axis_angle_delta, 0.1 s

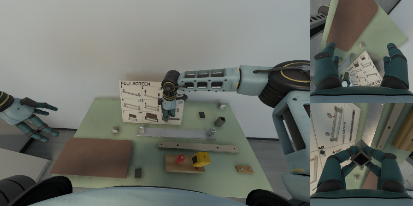R 450 -45 196, 0 -1 -100, -97 -23 1, 9, tips 19 -13 129, 19 12 129, -19 13 129, -19 -14 129. L 302 430 312, 10 -14 -98, 82 58 0, 112, tips 19 66 131, 19 -66 131, -19 -66 131, -19 66 131. Base. Camera 129 6 678, 63 3 -78, 5 -100 0

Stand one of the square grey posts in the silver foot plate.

right position: -1.7 7.0 0.0; rotation: 0.03 -0.03 1.00 15.0; gripper: 0.0; thumb: -0.1 1.7 -0.8; index: 0.0 -2.7 -1.6; middle: 0.0 -2.8 -1.7; ring: 0.1 3.0 -1.8
left position: 0.0 0.0 0.0; rotation: -0.28 -0.96 -0.03 0.1
base: 0.0 0.0 0.0
